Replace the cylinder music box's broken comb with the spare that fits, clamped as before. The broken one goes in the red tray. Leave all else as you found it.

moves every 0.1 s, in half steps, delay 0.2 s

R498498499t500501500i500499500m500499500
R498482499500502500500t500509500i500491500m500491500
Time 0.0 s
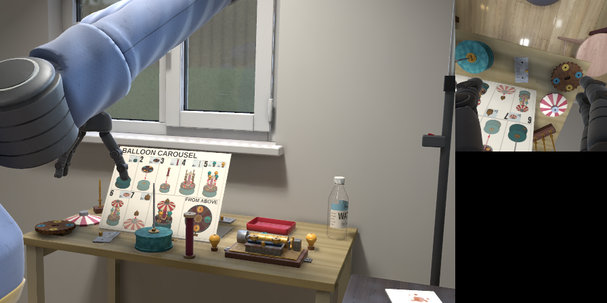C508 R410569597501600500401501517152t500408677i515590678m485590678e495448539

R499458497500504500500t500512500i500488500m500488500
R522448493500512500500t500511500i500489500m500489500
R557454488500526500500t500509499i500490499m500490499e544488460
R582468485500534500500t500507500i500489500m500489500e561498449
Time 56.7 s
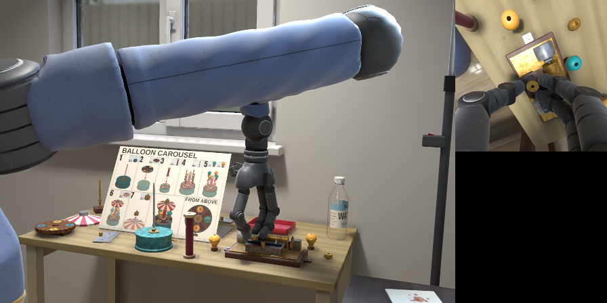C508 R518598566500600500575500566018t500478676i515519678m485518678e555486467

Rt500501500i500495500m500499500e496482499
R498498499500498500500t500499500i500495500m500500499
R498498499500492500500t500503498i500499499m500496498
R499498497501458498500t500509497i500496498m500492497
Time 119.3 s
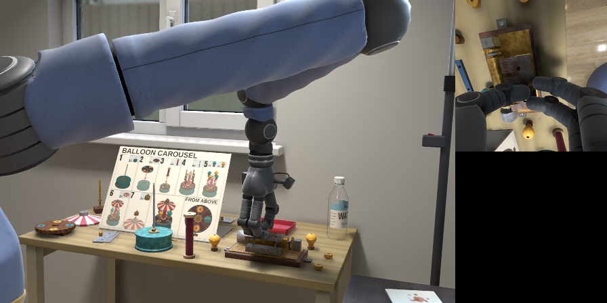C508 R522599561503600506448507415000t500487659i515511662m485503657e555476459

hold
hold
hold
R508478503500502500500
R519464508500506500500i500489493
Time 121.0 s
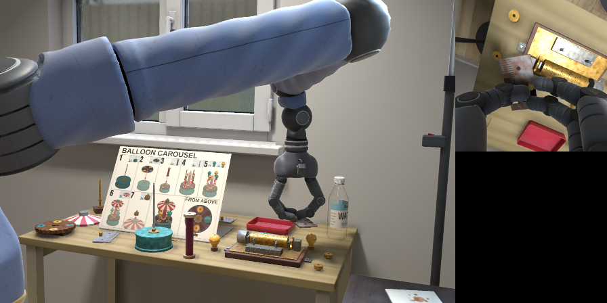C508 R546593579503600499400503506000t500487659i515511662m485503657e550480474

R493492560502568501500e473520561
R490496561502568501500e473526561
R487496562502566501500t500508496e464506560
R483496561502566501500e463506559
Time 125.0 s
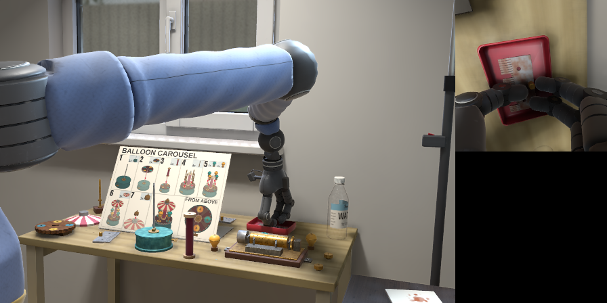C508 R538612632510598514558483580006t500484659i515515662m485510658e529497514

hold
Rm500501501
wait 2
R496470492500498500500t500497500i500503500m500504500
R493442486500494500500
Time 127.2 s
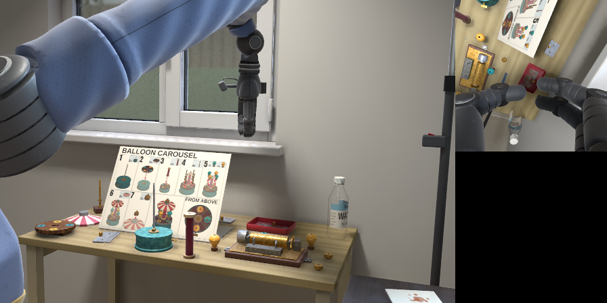C508 R512544621500600509496491600014t500481659i515517660m485517660e517448503

R392498478494474501500
R392498478494474501500
R394498479497476501500e474488517
R394496479497476501500e472486517
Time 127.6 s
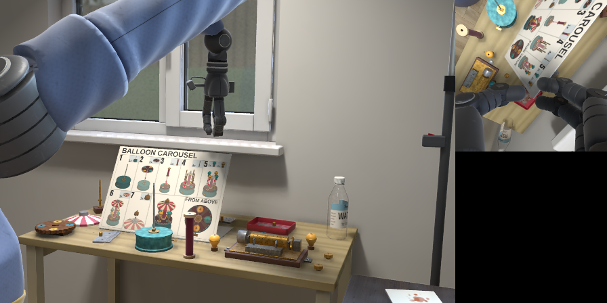C508 R489544617499600506477494597014t500481659i515517660m485517660e513444503

R394496479496474499500e469488520
R394498479496474499500e466490525
R395500480496476499500e464492524
R394498479497476501500e462492525
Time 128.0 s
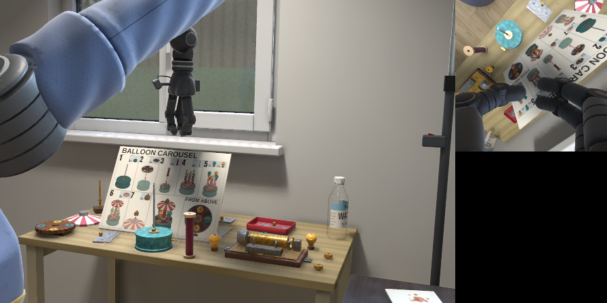C508 R466544612499600503458496591014t500481659i515517660m485517660e506440506

R395498477497474501500e459492525
R394498479497474498500e455492528
R394506479497474498500e452496532
R398518479497476498500e456502533
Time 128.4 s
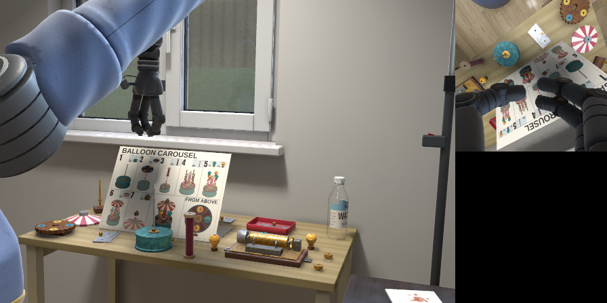C508 R443544608499600501441499581014t500481659i515517660m485517660e498437511

R407540481498476499500e460514538
R421560485498474499500e465526541
R443580488497474501500e475538544
R464594493498476499500e484546545
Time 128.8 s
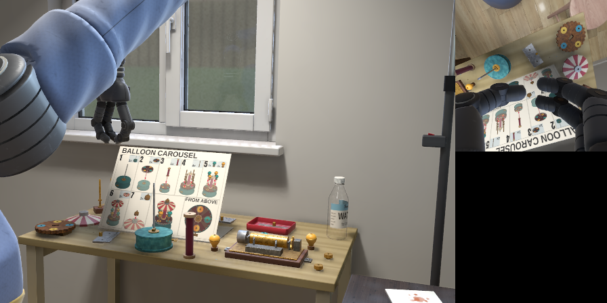C508 R421551604502600499427502568014t500481659i515517660m485517660e487436518

R482602495498476499500e494556544
R492602497498476499500e503568543
R496598499499476497500
R497592501499476497500
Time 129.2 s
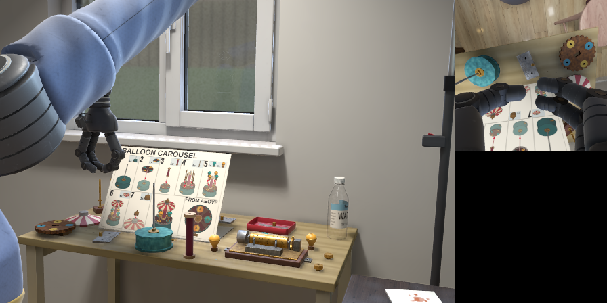C508 R415572602503600497415504553014t500481659i515517660m485517660e482445527

R498578499499480497500
R498564499501484498500
R498548499501488498500e493526517
R498534499501492498500e492518512
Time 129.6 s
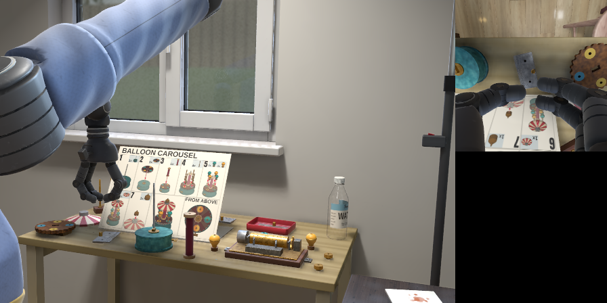C508 R415590602506600497408506539014t500481659i515517660m485517660e481457535

R497516498
R498504499
hold
hold
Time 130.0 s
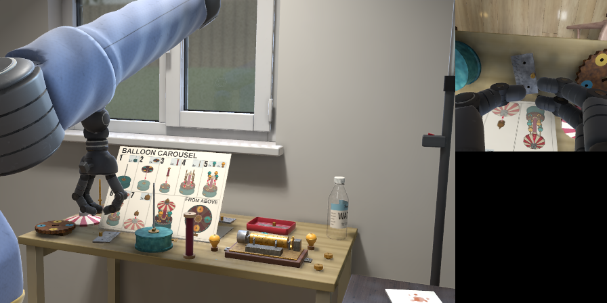C508 R415599602507600497406507533014t500481659i515517660m485517660e480461538

R497518501
R497540501
R499550502
R499544502
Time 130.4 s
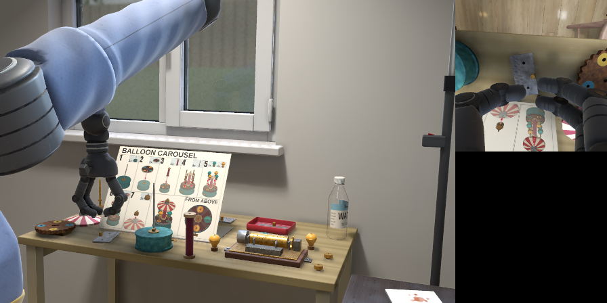C508 R414602602506600497406507533014t500481659i515517660m485517660e480462538

R498534499e497524512
R497524498e497514508
R497516498
R498510499
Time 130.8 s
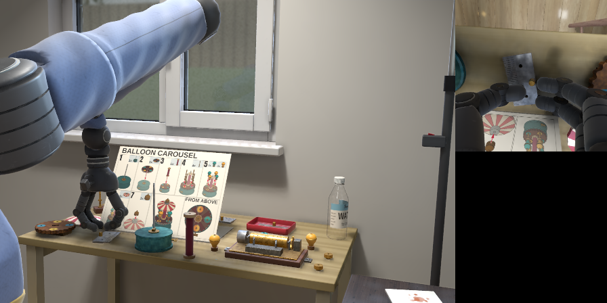C508 R415611603506600497406507533014t500481659i515517660m485517660e480469541

hold
hold
hold
R497498498
R497500498t500505500i500496500m500496500
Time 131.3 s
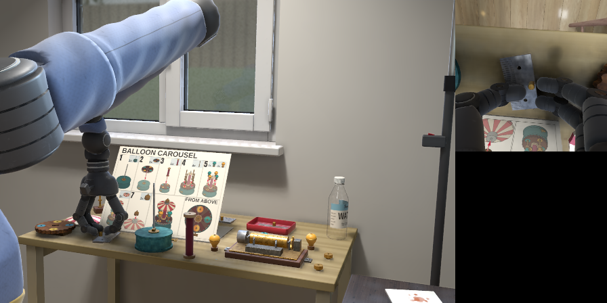C508 R415613603506600498406507533014t500481659i515517660m485517660e479471542

Rt500506500i500495500m500495500
Ri500495500
Rt500504500i500495500m500495500
Rt500504500i500495500m500495500
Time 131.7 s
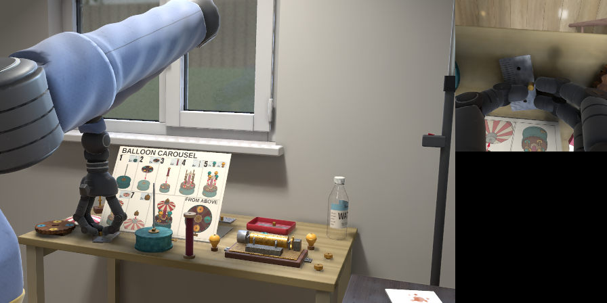C508 R414614602506600498406507533006t500485659i515514660m485514660e479471542

Rt500499500i500500499m500495500
Rt500500499i500499499m500500499
Rt500503498i500496498m500499499
Rt500506496i500494497m500498497
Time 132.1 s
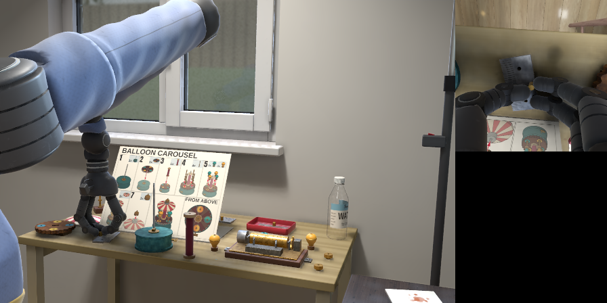C508 R414613602506600498406507533001t500487659i515512661m485509660e479471542

Rt500507496i500493497m500496498
hold
Rt500507496i500492496m500497499
hold
Rt500508496
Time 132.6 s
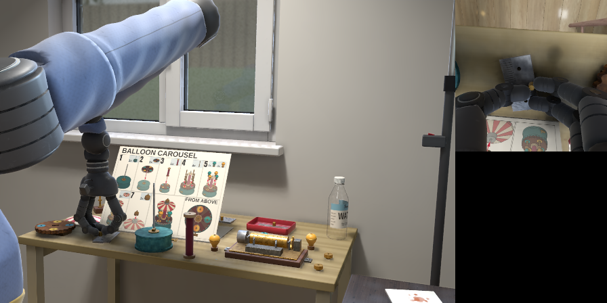C508 R414614602506600498406507533000t500487658i515512660m485506657e479471542

Ri500491496m500499500
hold
R498494499
R498488499
R497482501
R497476501t500508495i500489495m500499500
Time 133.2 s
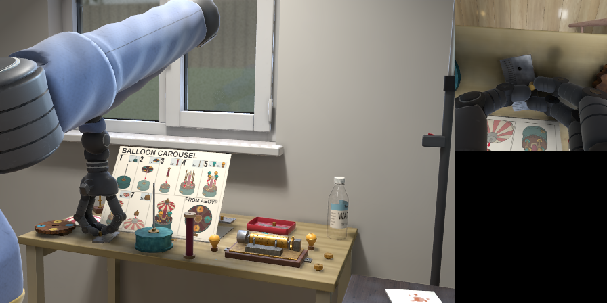C508 R414613602506600498406507533000t500488659i515513661m485504657e480471542

R498472499
R498474499
R500482500
hold
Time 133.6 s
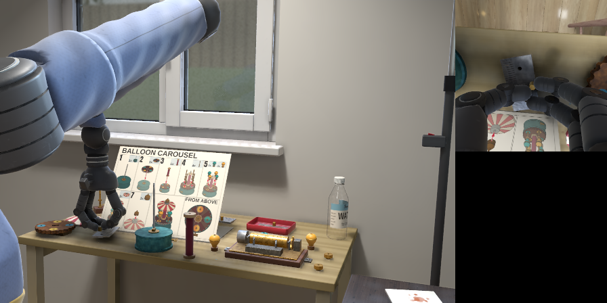C508 R414609603506600498406507533000t500489659i515513662m485504657e480468541

hold
hold
R497470501500496500500
R497440498500494500500e496462485
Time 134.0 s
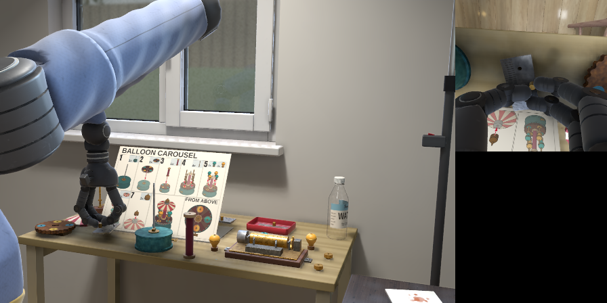C508 R415607603506600498406507533000t500489659i515513662m485504657e480467540

R497414498500488500500e494442477
R497400498500480500500e493436471
R500392500500478500500e494434467
R501392498498478499500e493434464
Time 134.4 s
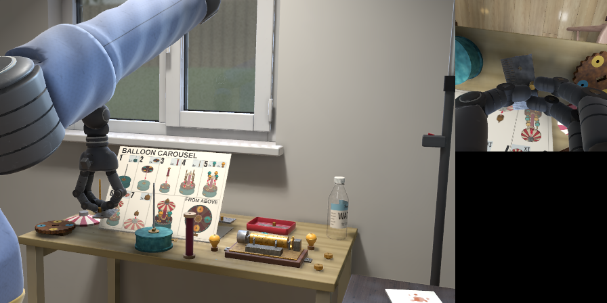C508 R414593603506600498404506526000t500489659i515513662m485504657e480459537

R509392494498476499500e496434459
R521396490500476500500e505436453
R544410481500478500500e524444446
R566424474498478499500i500488493e537452441
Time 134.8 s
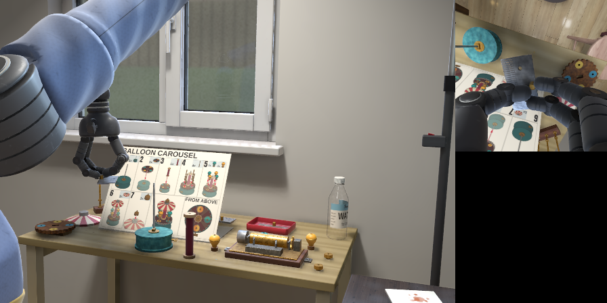C508 R416570602506600500401506508000t500489659i515513662m485504657e479443527

R582448468498478499500e550466440
R591468465498478499500e559478441
R595484463500478500500e562486440
R598494462500476500500e562492440
